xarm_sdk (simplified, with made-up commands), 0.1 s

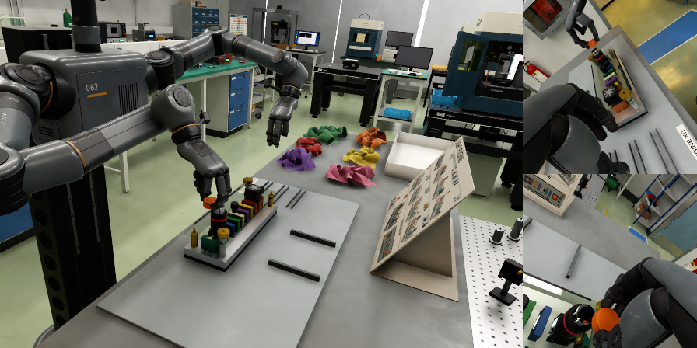R 492 -84 161, 0 0 -100, 97 -23 0, 25, tips 17 26 123, 25 67 125, 6 68 124, -14 43 56. L 466 319 189, 0 0 -100, -18 98 0, 38, tips 17 -19 123, 26 -74 124, 6 -74 125, -13 -40 67. Base. Camera 888 -692 545, -38 83 -40, 89 44 7
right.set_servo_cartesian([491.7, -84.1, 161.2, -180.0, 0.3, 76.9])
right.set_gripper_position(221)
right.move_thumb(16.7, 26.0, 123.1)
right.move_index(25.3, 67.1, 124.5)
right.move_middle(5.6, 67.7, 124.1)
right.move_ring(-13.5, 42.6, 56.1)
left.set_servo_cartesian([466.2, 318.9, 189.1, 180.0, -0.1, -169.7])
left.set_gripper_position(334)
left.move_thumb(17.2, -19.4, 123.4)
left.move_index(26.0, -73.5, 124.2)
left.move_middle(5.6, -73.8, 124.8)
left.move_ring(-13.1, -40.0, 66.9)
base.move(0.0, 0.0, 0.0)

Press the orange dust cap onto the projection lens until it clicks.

right.set_servo_cartesian([498.1, -66.0, 159.0, -180.2, 0.0, 76.8])
right.set_gripper_position(90)
right.move_thumb(21.1, 56.5, 111.2)
right.move_index(24.3, 50.9, 119.4)
right.move_middle(5.6, 53.7, 118.2)
right.move_ring(-13.4, 42.6, 56.0)
left.set_servo_cartesian([465.8, 318.9, 189.5, 180.1, -0.1, -169.7])
left.move_thumb(17.2, -19.3, 123.4)
left.move_index(26.5, -73.6, 124.2)
left.move_middle(5.6, -73.9, 124.8)
left.move_ring(-13.3, -39.9, 67.0)
